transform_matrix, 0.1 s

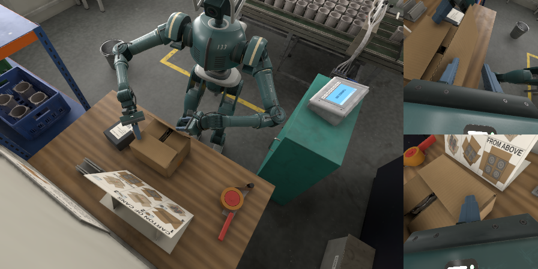R 598 -154 151, 54 58 -60, 73 -68 0, 0. L 468 16 205, 0 -80 -60, -100 0 0, 49. Base. Camera 993 324 1099, -49 -18 -85, -42 91 4
right matrix: 0.410 0.734 0.541 0.598 0.444 -0.679 0.585 -0.154 0.797 0.001 -0.604 0.151; gripper: 0.000
left matrix: 0.003 -1.000 0.003 0.468 -0.604 -0.005 -0.797 0.016 0.797 0.000 -0.604 0.205; gripper: 0.049
base: 0.000 0.000 0.000

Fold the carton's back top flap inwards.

right matrix: 0.415 0.735 0.537 0.598 0.447 -0.678 0.583 -0.154 0.793 -0.002 -0.610 0.148
left matrix: 0.000 -1.000 0.011 0.502 -0.620 -0.009 -0.784 0.010 0.784 -0.007 -0.620 0.187; gripper: 0.050
